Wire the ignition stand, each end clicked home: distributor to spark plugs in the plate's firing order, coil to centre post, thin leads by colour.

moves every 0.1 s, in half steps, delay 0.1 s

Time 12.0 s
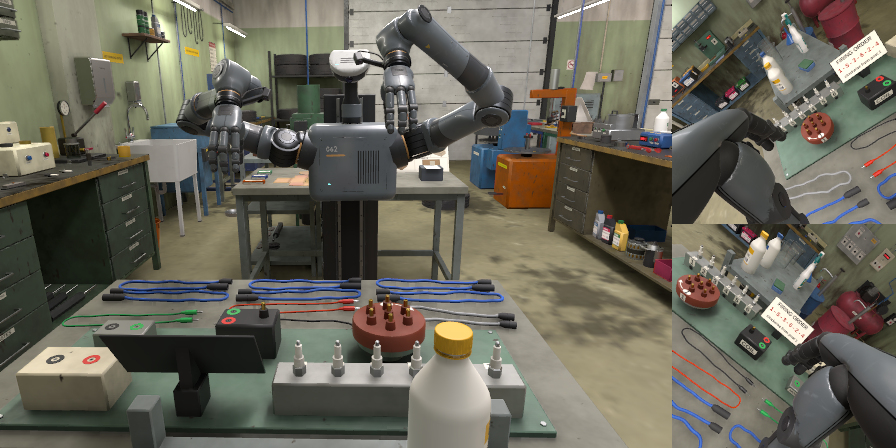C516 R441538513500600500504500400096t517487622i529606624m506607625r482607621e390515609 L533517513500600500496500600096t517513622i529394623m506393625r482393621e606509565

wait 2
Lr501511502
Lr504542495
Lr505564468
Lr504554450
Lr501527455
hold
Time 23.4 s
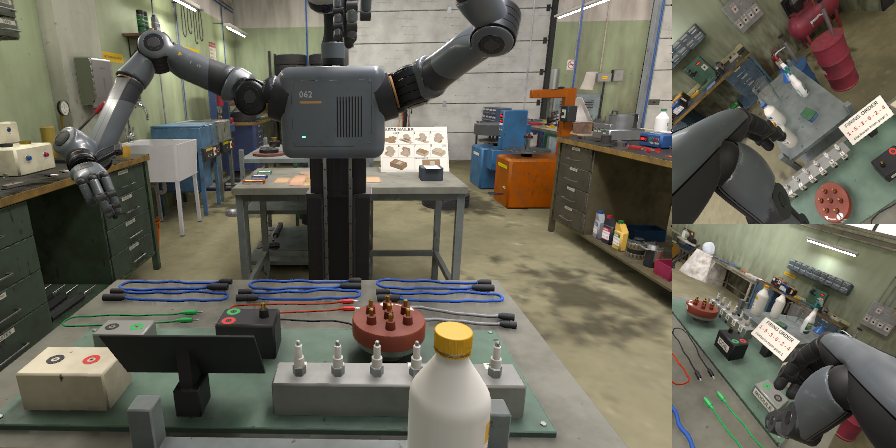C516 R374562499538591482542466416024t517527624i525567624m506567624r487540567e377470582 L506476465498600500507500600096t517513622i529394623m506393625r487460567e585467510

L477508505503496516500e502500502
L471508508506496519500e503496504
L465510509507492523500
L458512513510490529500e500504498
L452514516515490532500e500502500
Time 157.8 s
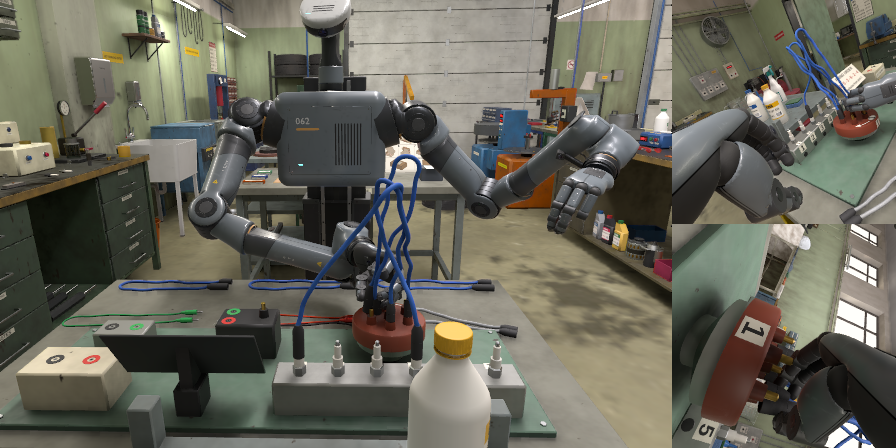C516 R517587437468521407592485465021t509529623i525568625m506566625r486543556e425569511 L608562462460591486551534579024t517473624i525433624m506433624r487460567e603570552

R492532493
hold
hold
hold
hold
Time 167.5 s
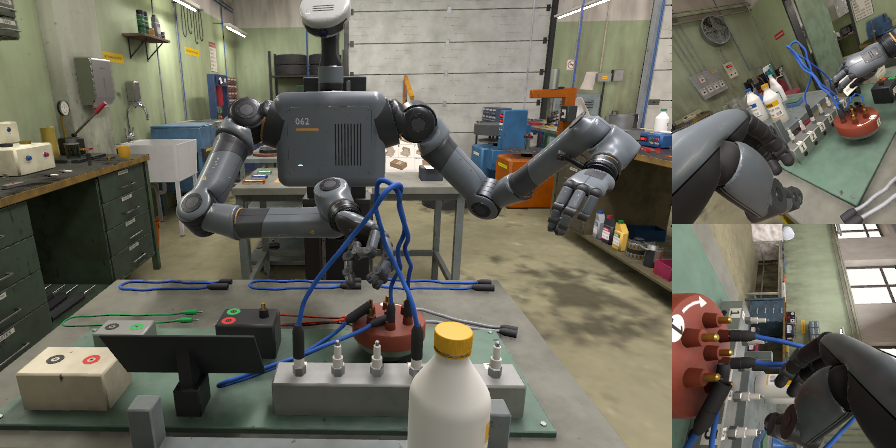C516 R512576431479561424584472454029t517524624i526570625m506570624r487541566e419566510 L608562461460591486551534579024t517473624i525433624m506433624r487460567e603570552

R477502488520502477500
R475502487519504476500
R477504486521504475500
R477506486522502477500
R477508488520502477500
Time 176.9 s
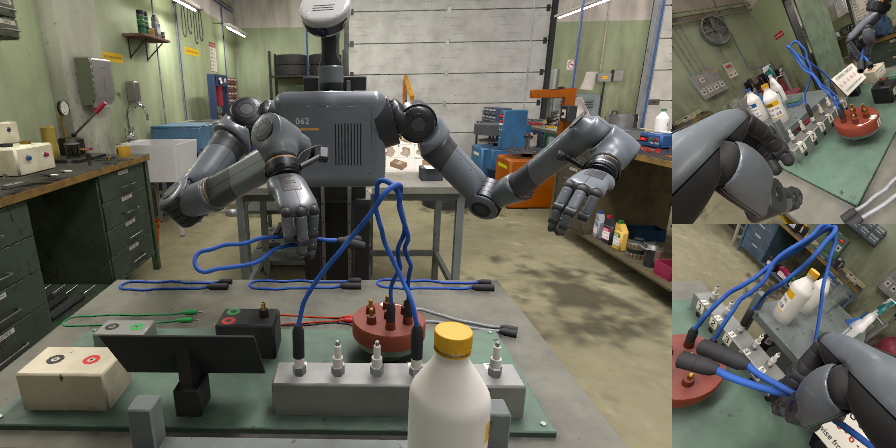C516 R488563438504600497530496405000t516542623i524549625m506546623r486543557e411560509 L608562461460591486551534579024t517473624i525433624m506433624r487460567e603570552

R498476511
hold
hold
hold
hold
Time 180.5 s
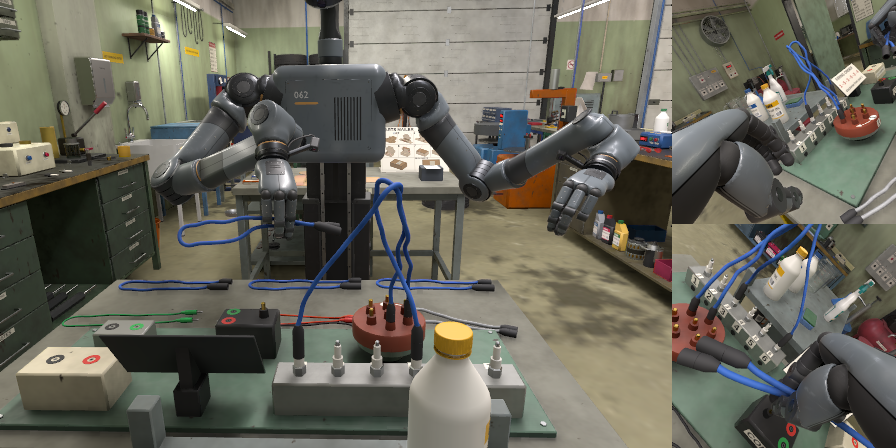C516 R475562455497600499519499402000t516542623i524549625m506546623r486543557e402549522 L608562461460591486551534579024t517473624i525433624m506433624r487460567e598558555

R451518569501512506500
R451522567501512506500
R456528562501510506500e522556604
R459534558501510504500e607614651
R459542558501512504500e651608675
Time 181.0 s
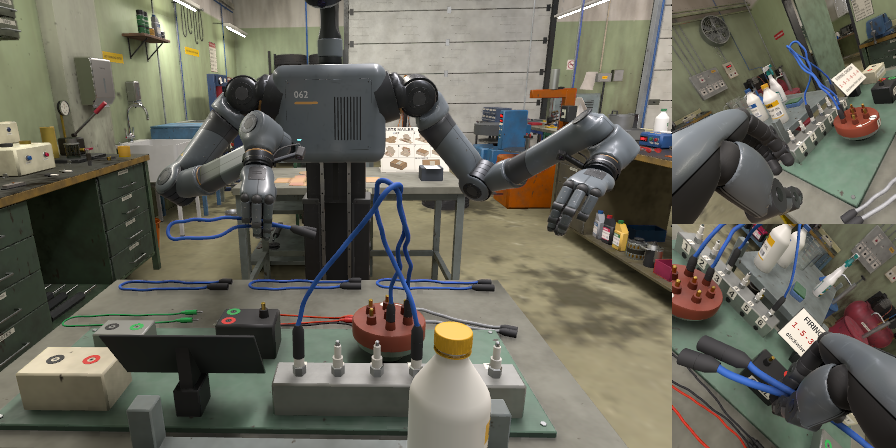C516 R462568473493600499509500400000t516542623i524549625m506546623r486543557e396555543 L608562461460591487551534579024t517473624i525433624m506433624r487460567e598558555

R457550560501512506500e649560673
R459558556501510506500e597512649
R461566547499510506500e531482618
R463572540499508506500e493468593
R469574537501508504500e484464581
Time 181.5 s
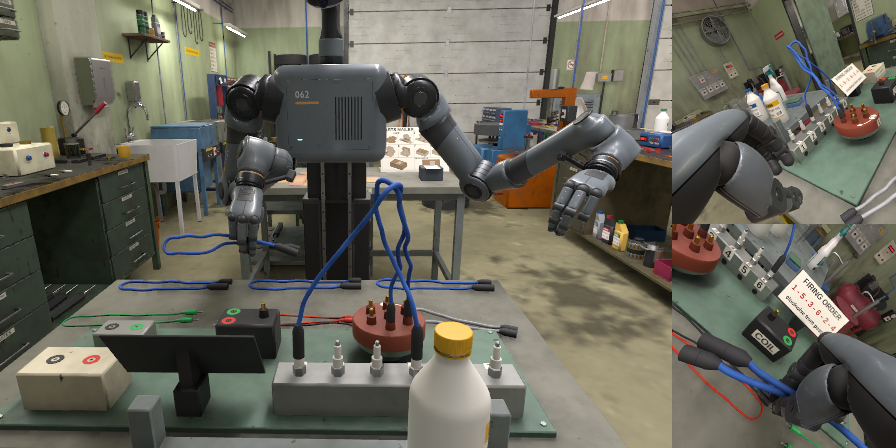C516 R452582487489599500498500400000t516542623i524549625m506546623r486543557e423568584 L608562461460591487551534579024t517473624i525433624m506433624r487460567e598558555

R474576534500508502500
R478578531498506502500
R484582522498504502500
R490584510
R494570501
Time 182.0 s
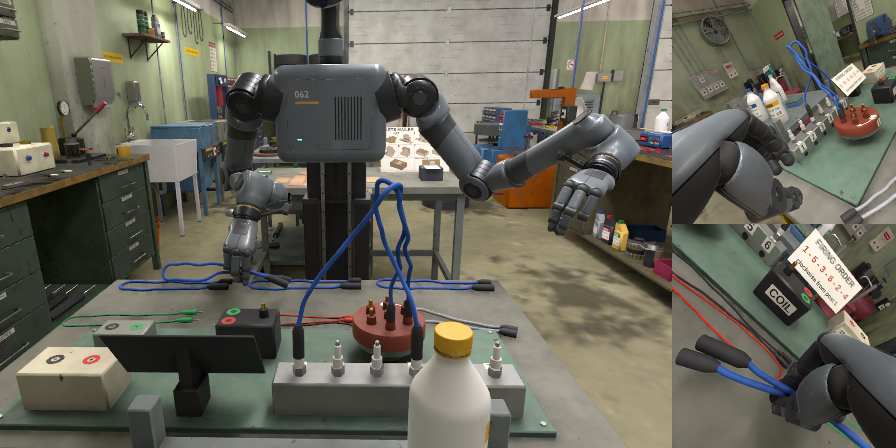C516 R446604494487599500493499400000t516542623i524550625m506546623r486543557e421559601 L608562461460591486551534579024t517473624i525433624m506433624r487460567e598557555

R498546498
R500528500
R500518500
R500508500
hold
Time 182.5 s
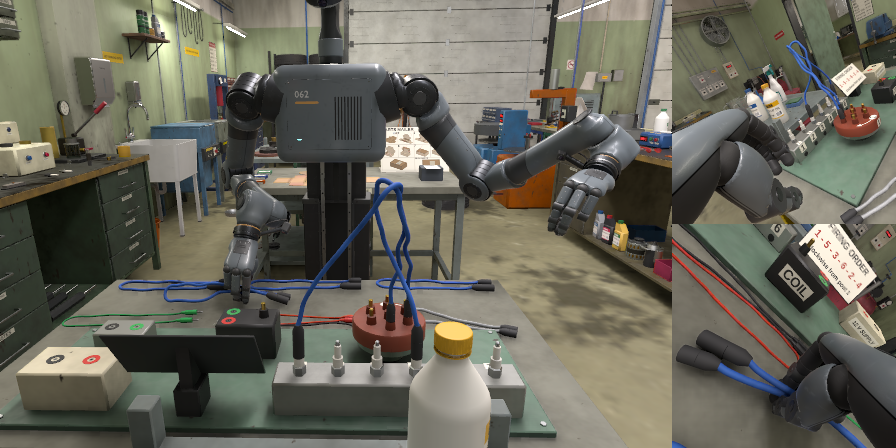C516 R446613494487599500493499400000t516542623i524549625m506546623r486543557e422559602 L608562461460591486551534579024t517473624i525433624m506433624r487460567e598557555

R500508500
hold
hold
hold
hold
Rt505526487i499487494m500494495r500499501
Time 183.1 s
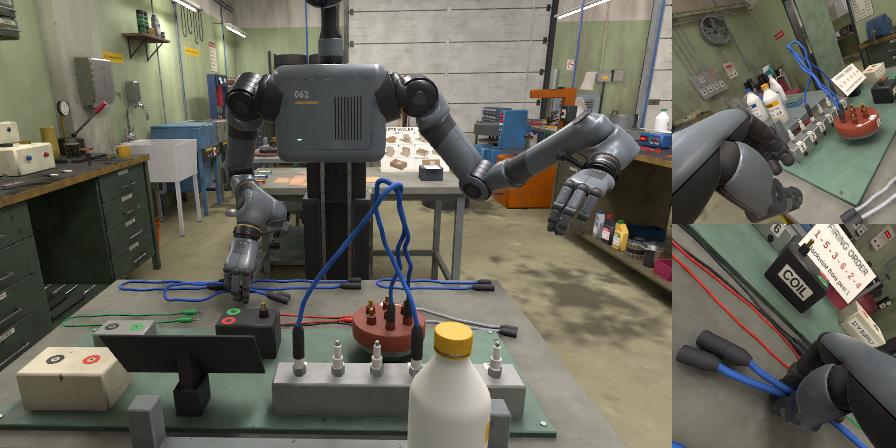C516 R446613494488599499493499400000t516542623i524549624m506546623r486543557e422559602 L608562461460591486551534579024t517473624i525433624m506433624r487460567e598558555

Rt502503497i500505500m500512501r500499505
Rt501480500i502521501m500527502r500497509
Rt501474501i502525501
Rt501475501i502526500m500521501r500499506
Rt500484500i502522500
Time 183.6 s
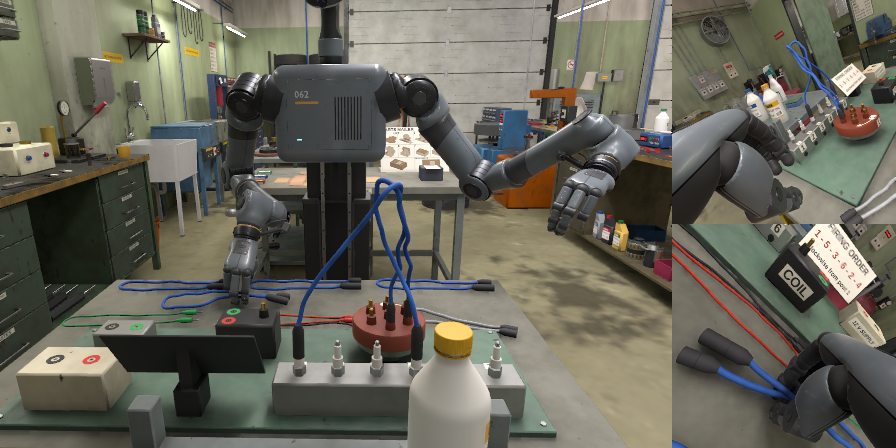C516 R446613494488599499493499400016t517530623i525558623m506567624r487540564e422559602 L608562461460591486551534579024t517473624i525433624m506433624r487460567e598558555

Rt500491500i502522499
Rt500494500i502518499
Rt500495500i501514499
Ri500505500
Ri499493502
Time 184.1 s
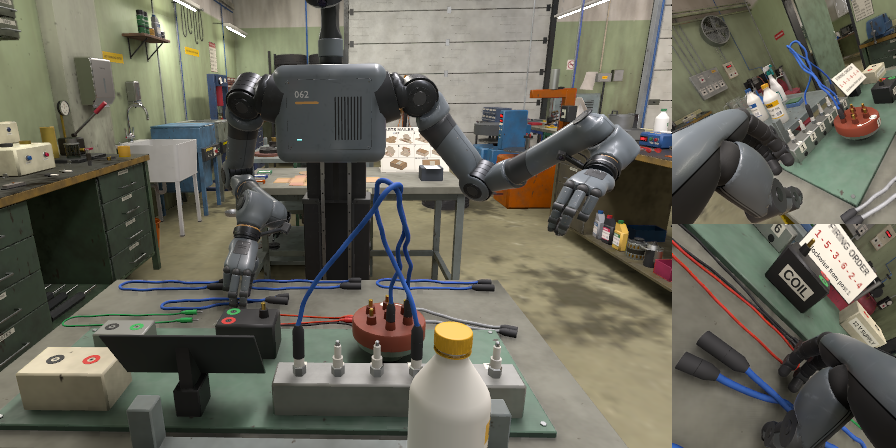C516 R446613494488599500493499400050t516515623i527587622m506577624r487540567e422559602 L608562461460591486551534579024t517473624i525433624m506433624r487460567e598558555

Rt501497501i499489502
Rt501503501i499494502m500498500
Rt501516499i499491501m500494499r500500497
Rt502528495i499487499m500489497
Rt502529493i499484499m500488497r500500497
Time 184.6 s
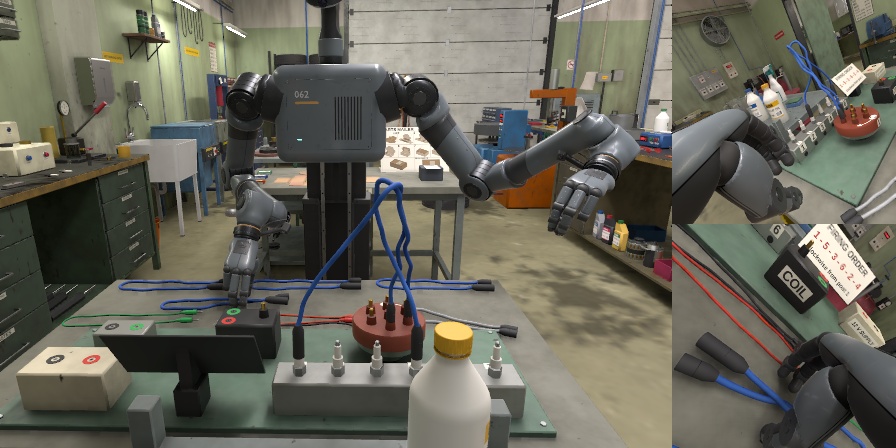C516 R446613494488599499493498400047t517516624i527585625m506575624r487541566e422559602 L608562461460591486551534579024t517473624i525433624m506433624r487460567e598557555

Rt499491501i499494500m500506501r500500502
Ri500499501
hold
hold
R498504502i500501500
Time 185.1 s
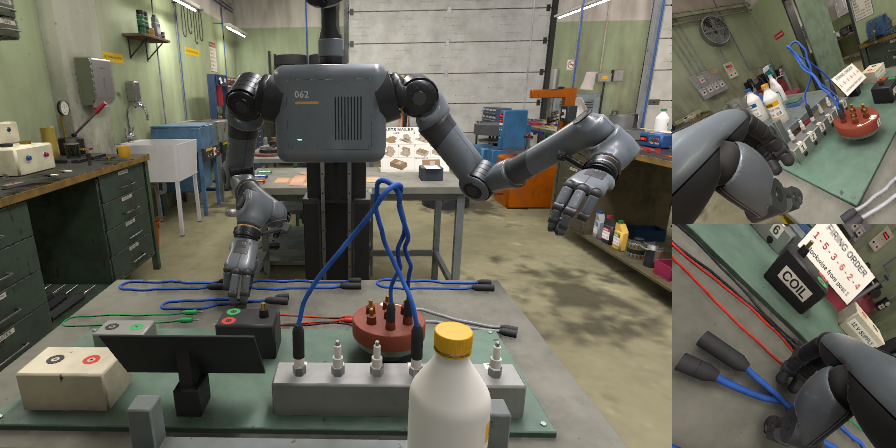C516 R446613494488599499493498400040t517519623i526576625m506576624r487541567e422559602 L608562461460591486551534579024t517473624i525433624m506433624r487460567e598557555

R498496502
R498478502i500501500
R500460502
R502466502
R502484500
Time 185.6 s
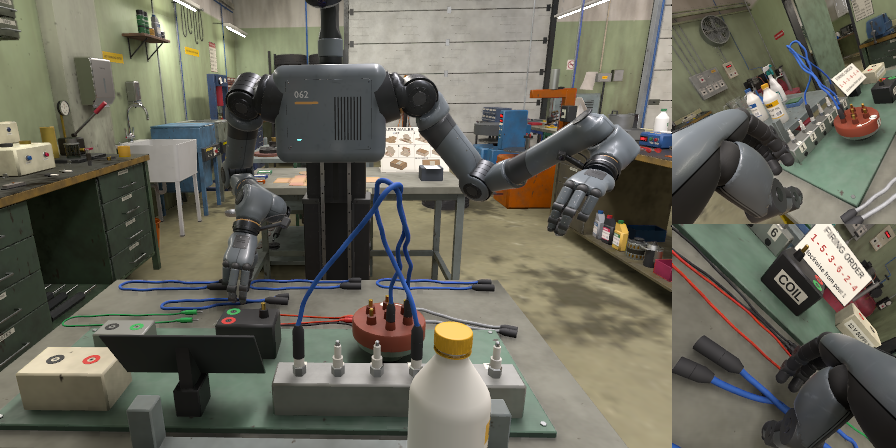C516 R445609494487599500493499400044t516517623i526577625m506577624r487541567e422559603 L608562461460591487551534579024t517473624i525433624m506433624r487460567e598558555

hold
hold
R502480502498498498500t500501500i500499500m500499500
R507462505493492495500t500505500i500495500m500494500e482486512
R508462509486486491500m500490500e470470525
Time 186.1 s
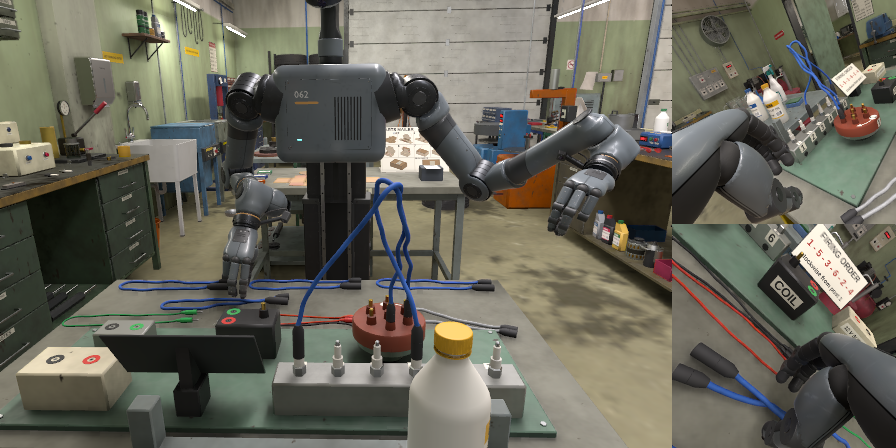C516 R446605494488599499494499400044t516517623i526577625m506577624r487541567e421558603 L608562461460591487551534579024t517473624i525433624m506433624r487460567e598558555

R508472511481480488500t500505500i500495500m500496500
R511482512479478486500t500504500i500495500m500496500
R513492514479478486500t500504500i500495500m500498500
R515502515478478484500t500504500
R520508518478478484500t501502500m500499500
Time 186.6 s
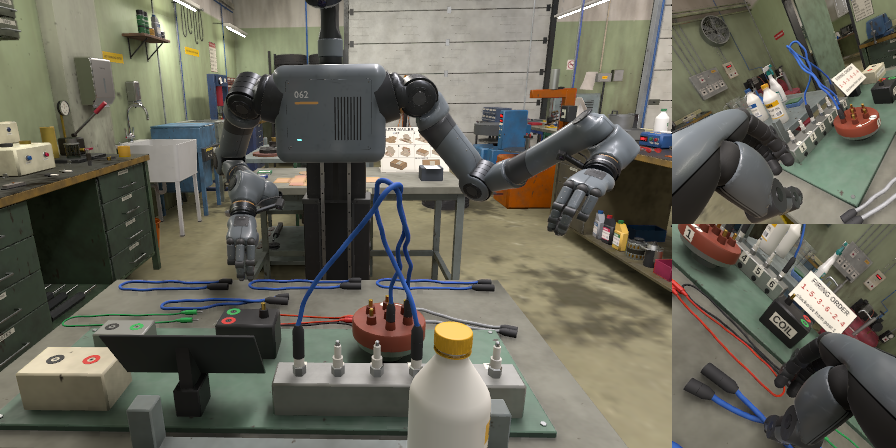C516 R449598497500598482510482402029t516523623i526569625m506569624r487541567e414548612 L608562461460591487551534579024t517473624i525433624m506433624r487460567e598558555

R523512520480478484500t501509498i500495499m500495499r500500498
R525512521482478483500t500501500i500499500m500499500r500499500
R533504522488480484500t500507498i500496499m500497499r500500499
R541492520500484488500t500497501i500502501m500502501r500500501
R537484509513496495500
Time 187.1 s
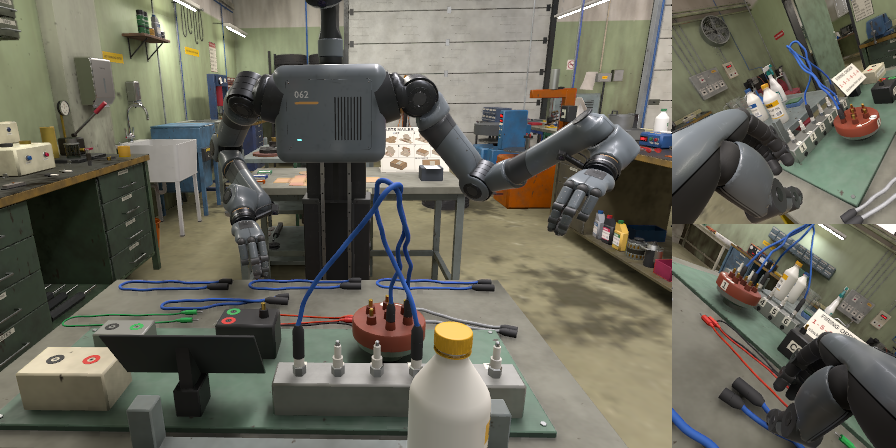C516 R457600502519593468525464410020t517529623i525565624m506566624r487540566e410539617 L608562461460591486551534579024t517473624i525433624m506433624r487460567e598558555

R526484499525506503500
R518494496529512510500i500501500
R512504498529516512500
R508512498529516512500
R508518498527514513500
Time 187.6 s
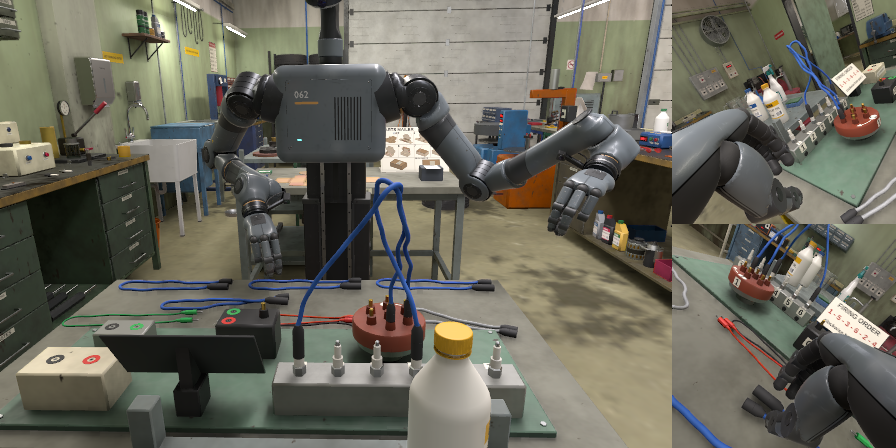C516 R463598503515598486520483404024t517527624i525567625m506567625r487540567e407545610 L608562461460591487551534579024t517473624i525433624m506433624r487460567e598558555

R505522497520510510500
R502522498514508507500
R500514500
hold
hold
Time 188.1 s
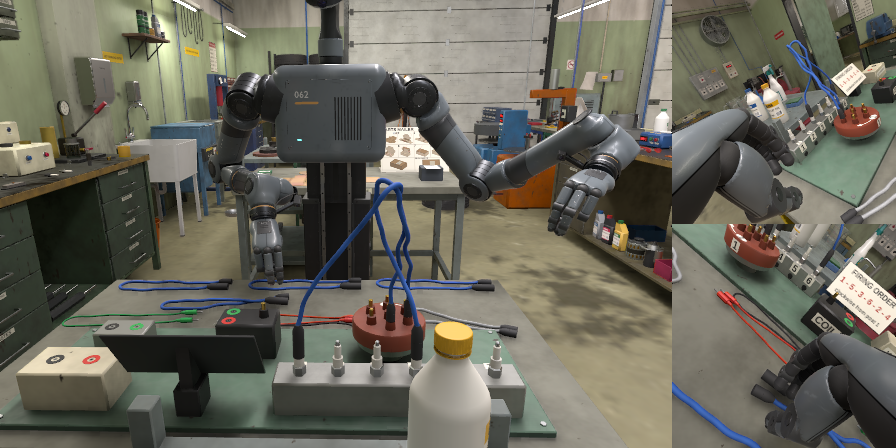C516 R464603503507600502512501401024t517526624i525567625m506567625r487540567e412554604 L608562461460591487551534579024t517473624i525433624m506433624r487460567e598558555

R500500500
R501502496498500498500
R506508478487500497500
R510516459476498493500
R512520450470498492500e513510495
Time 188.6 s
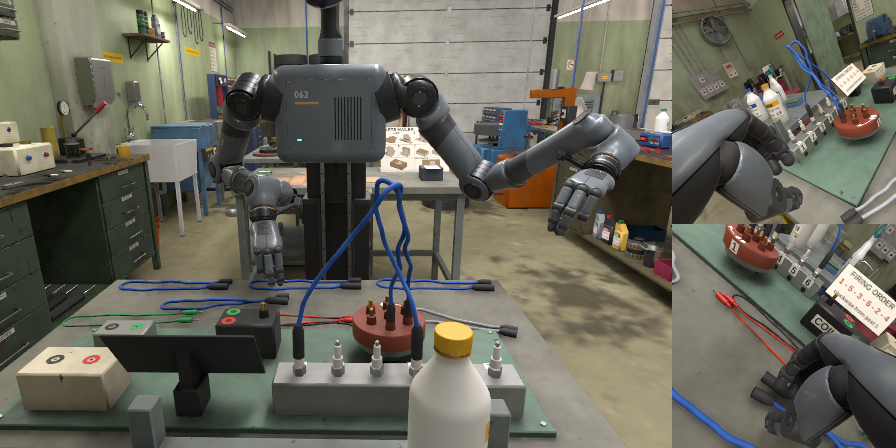C516 R465604501508600498513497401024t517526624i525567625m506567625r487540567e413554604 L608562461460591487551534579024t517473624i525433624m506433624r487460567e598558555

R511522453470498492500e520512498
R506526470480500494500e523510501
R502528489493500497500e516506501
R500524500
R500520502
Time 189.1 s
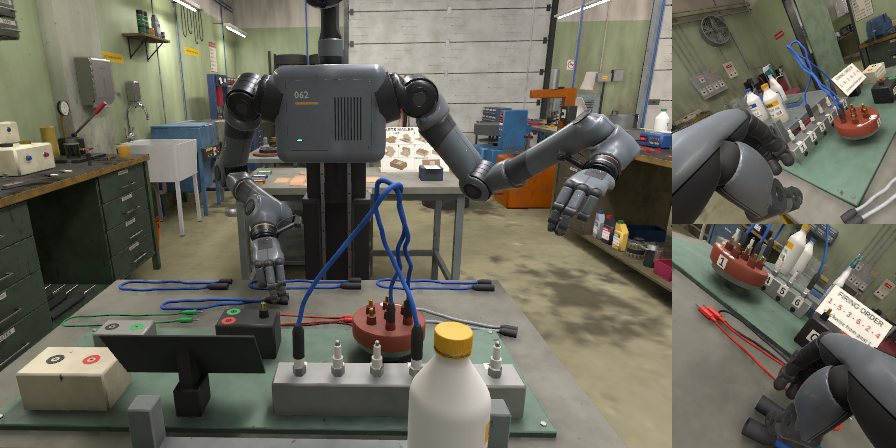C516 R467610491514597479513477404023t517527623i525567625m506567625r487540567e417557603 L608562461460591487551534579024t517473624i525433624m506433624r487460567e598558555

Rt499497501
R497504505t499496501
R495502526
R495500544t499495501
R495486536t499495501
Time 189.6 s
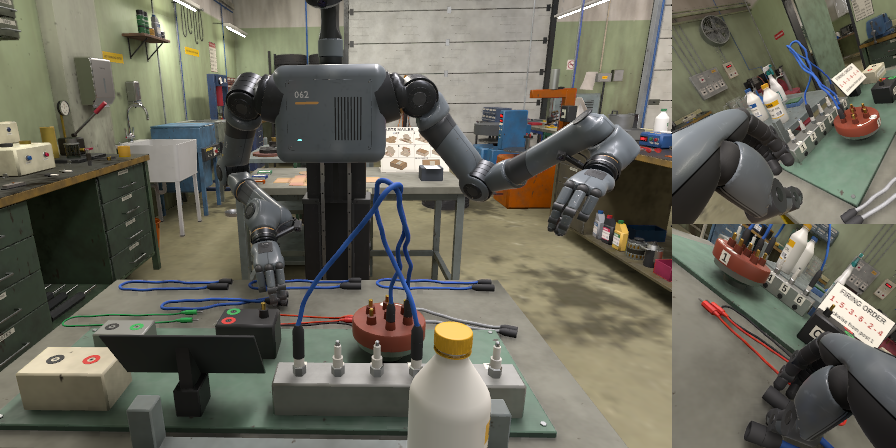C516 R467612493514597479513477404022t517529623i525567625m506567625r487540567e418556605 L608562461460591487551534579024t517473624i525433624m506433624r487460567e598558555

R498470519502500502500
R495468524513500503500t500499500
R489476543526500505500t500501500
R487478554530500506500
R488478551530500506500t500502500
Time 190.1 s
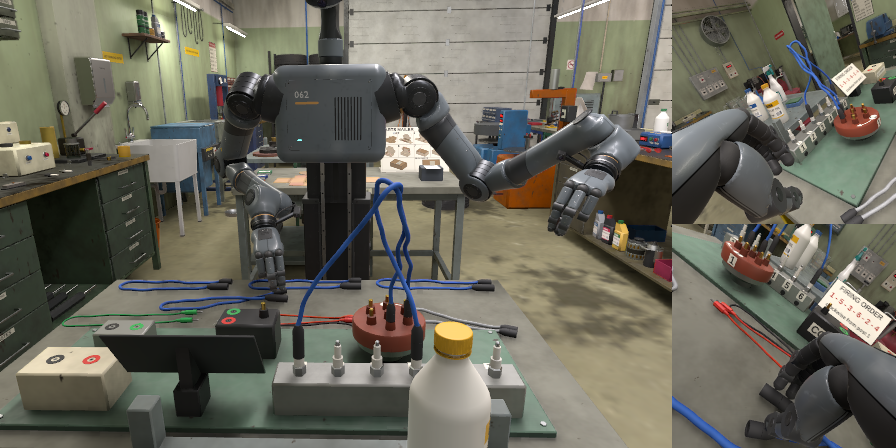C516 R465606503511599488513487402026t517525624i525567625m506567625r487540567e414550610 L608562461460591487551534579024t517473624i525433624m506433624r487460567e598558555

R493486534519498504500
L500500500
hold
hold
R498510490500488500500e470502474
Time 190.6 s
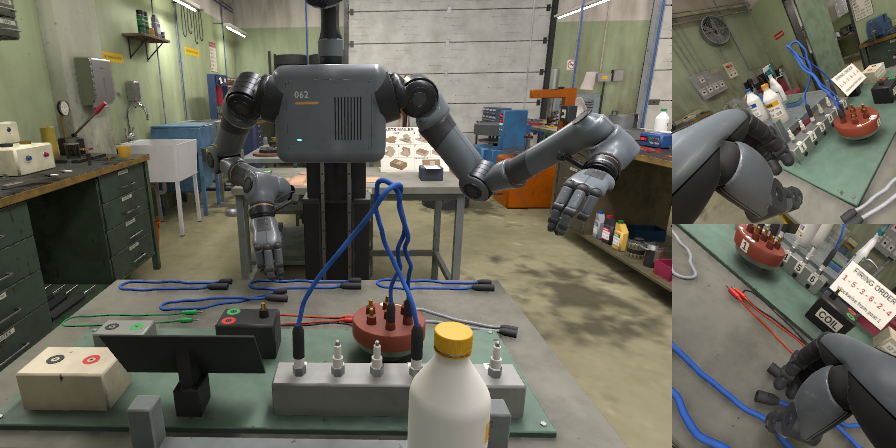C516 R463603510509600502514501401024t517527624i525567625m506567625r487540567e410547610 L608562461460591487551534579024t517473624i525433624m506433624r487460567e598558555

R496520480502474500500
R495524475502468498500
R495524477502470498500
R497528486500482500500
R502528498
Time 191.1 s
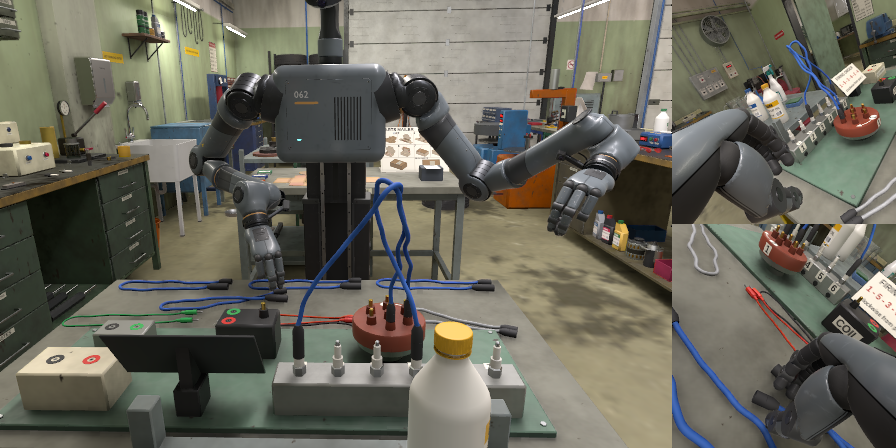C516 R463609506509600505535502406024t517527624i525567625m506567625r487540567e398547598 L608562461460591487551534579024t517473624i525433624m506433624r487460567e598558555

R505524503
R503518504
R498516502m500504501
R498516502504500499500m500505502
Rm500506502
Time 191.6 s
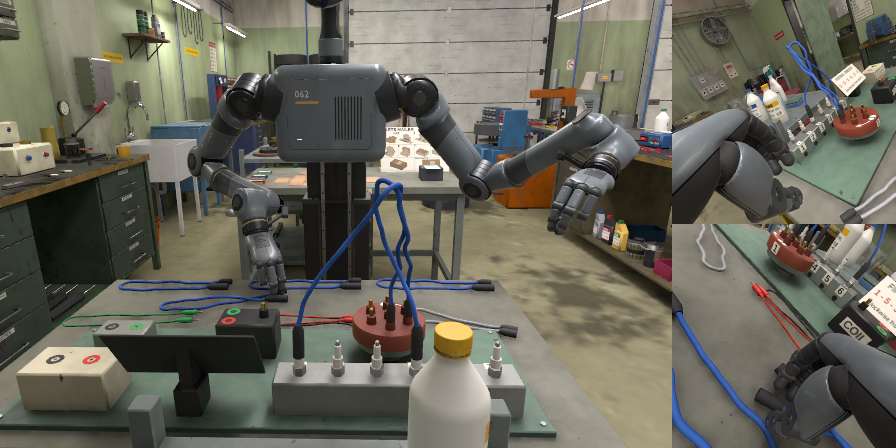C516 R463612505508600503537499407022t517527624i525567625m506563623r487540567e398548598 L608562462460591486551534579024t517473624i525433624m506433624r487460567e598558555

Rm500507503
Rm500508503
R497508505m500508503
R495502507m500509503
R494502511
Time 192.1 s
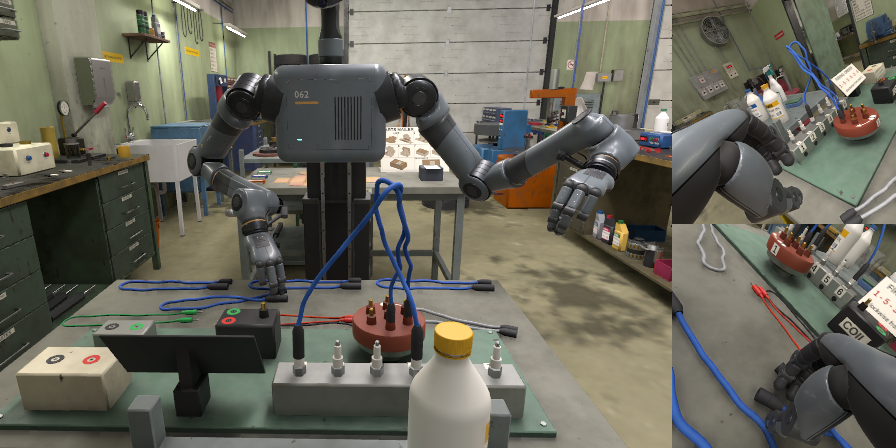C516 R463612506509600502537499407023t517527624i525567625m506566624r487540567e398548598 L608562462460591486551534579024t517473624i525433624m506433624r487460567e598558555

R495506513m500505502
R496512509
R498516502m500501501
R498516500m500500501
Rt500500499m500501500
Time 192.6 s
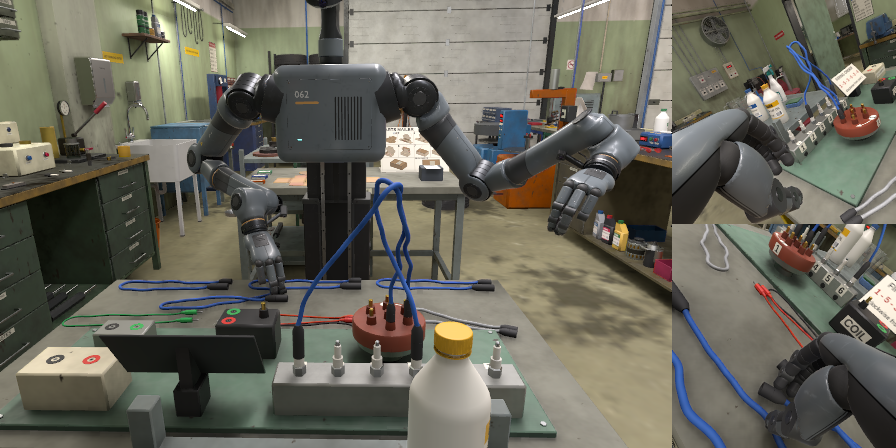C516 R462612508509600503537499407025t517527624i525567625m506569626r487540567e398546600 L608562462460591486551534579024t517473624i525433624m506433624r487460567e598558555

Rm500501500
hold
hold
Ri500500499
hold
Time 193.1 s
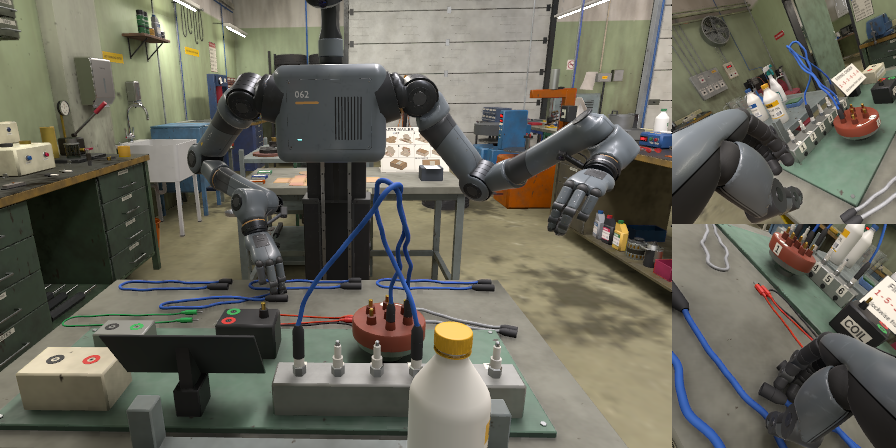C516 R463612507509600502538499407024t517526623i525567625m506567625r487540567e398546600 L608562462460591486551534579024t517473624i525433624m506433624r487460567e598558555

Rt501500500
hold
hold
Ri500500501
Ri500501501m500501501
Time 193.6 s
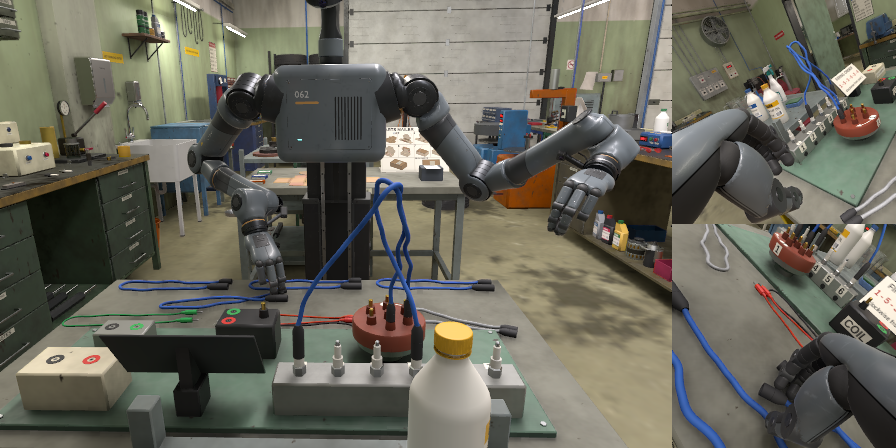C516 R463612507509600502538499407024t517526623i525567624m506567625r487540567e398546600 L608562462460591486551534579024t517473624i525433624m506433624r487460567e598558555

R496508501t500503500i500497500m500498500
R496500501t500505499i500498499m500497499
R499498494t500506499i500497499m500497499r500500498
R503498485t500505499m500497499
R505502487t500504500i500498500r500500497
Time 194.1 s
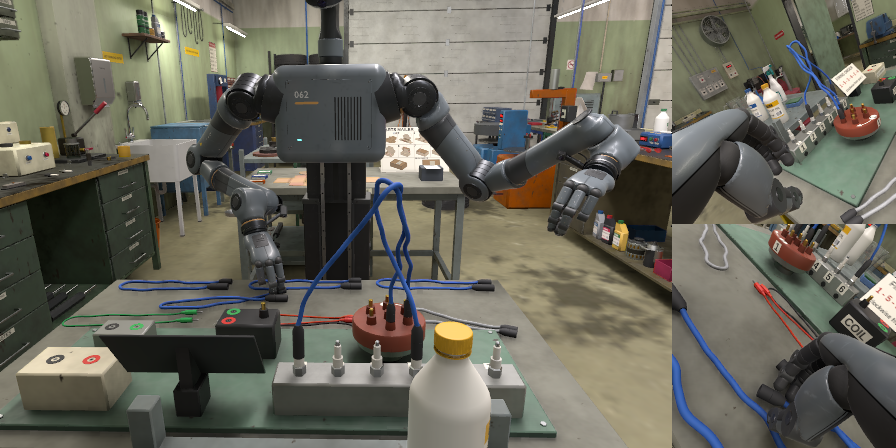C516 R462612507509600504537501407017t517531622i525565624m506563624r487540566e398547599 L608562461460591487551534579024t517473624i525433624m506433624r487460567e598558555

R503508495t500504499i500498500m500499500r500500497
R500510502t500505499i500497500m500498500
R500510502t500495501i500500501m500503501r500500501
R500508502m500505502r500500504
Rt500492502m500506502
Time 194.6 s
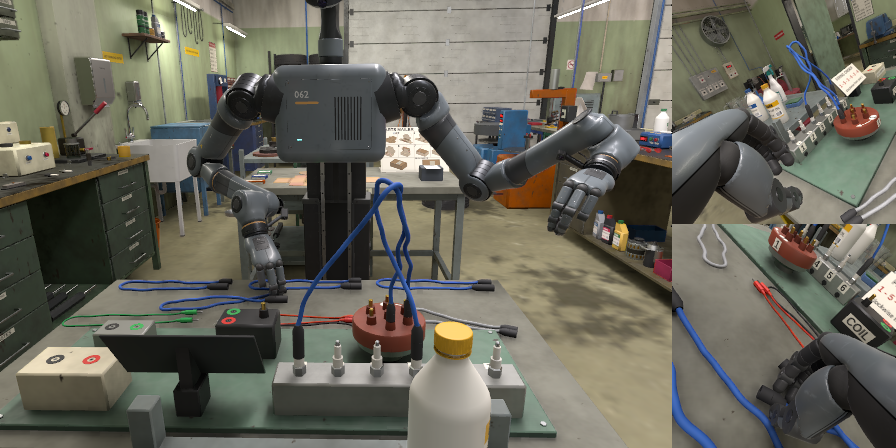C516 R463613506509600504537501407012t517533622i525563624m506561623r487540563e398548597 L608562461460591486551534579024t517473624i525433624m506433624r487460567e598558555

Rm500505502
Rt499496501m500505502
hold
hold
Rm500505503
R500504500t500505500i500495500m500499502
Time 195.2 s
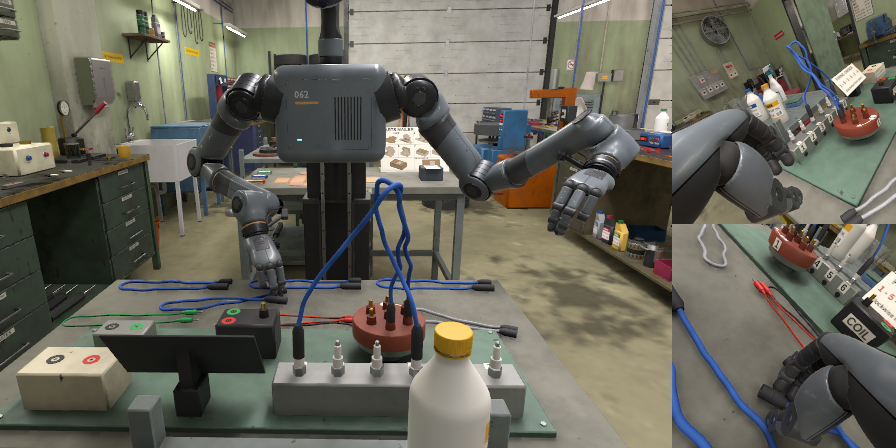C516 R463613506508600504537501407019t517528624i525564625m506563624r487541567e398548597 L608562461460591486551534579024t517473624i525433624m506433624r487460567e598558555

Rt500506500i499494500m500497501
R502506502t500507500i499494500m500496501
Rt500506499i499493499m500495500
Rt500501499i500499499m500496500
R499508504m500496500
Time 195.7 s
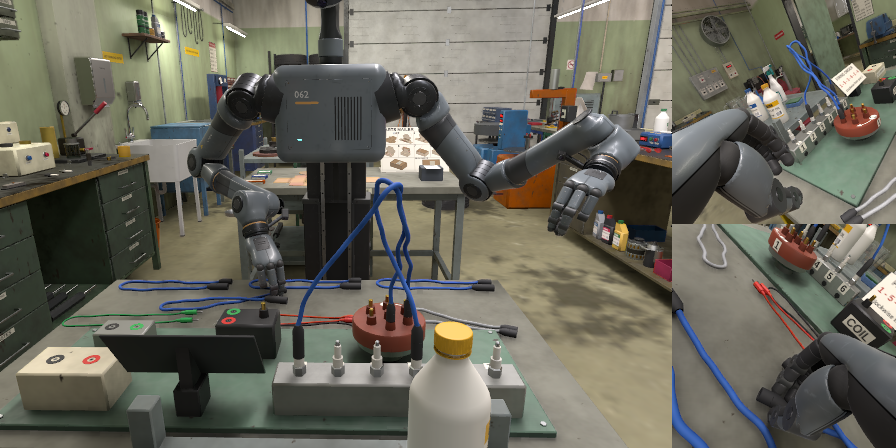C516 R463613505509600504537501407010t516532624i525559625m506558624r487541567e399549597 L608562461460591487551534579024t517473624i525433624m506433624r487460567e598558555

Rm500496500
R499508504m500501501
Rt502513497i500494499m500497499r500500499
Rt503526491i499488496m500491496r500500497
R499504504t505536483i499482492m500486492
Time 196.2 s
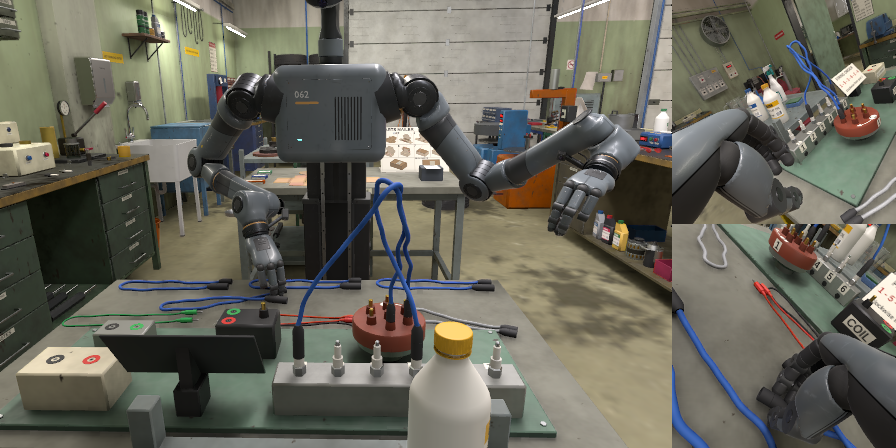C516 R463613505509600504537500407009t517532623i525559625m506556624r487541567e399549597 L608562461460591486551534579024t517473624i525433624m506433624r487460567e598558555

R499492504i498481492m500485492r500500497
R498476502r500500497
R500452500t505528488i499484494m500487494
R502450502t504524491i499485495m500489495r500500497
R502470502r500500497
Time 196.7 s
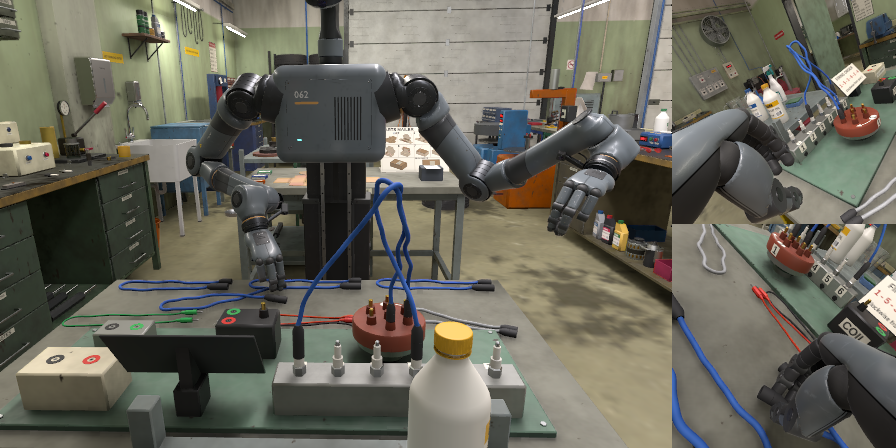C516 R463608506509600504537501407005t516536623i525559625m506556624r487541562e397547598 L608562461460591487551534579024t517473624i525433624m506433624r487460567e598558555

R500490500t504526490i499484494m500487494
Rt505530487i498481493m500485493r500501497
Rt505533484i498480491m500483491
Rt506535483i498479491m500482490
R500494498498498500500r500501499
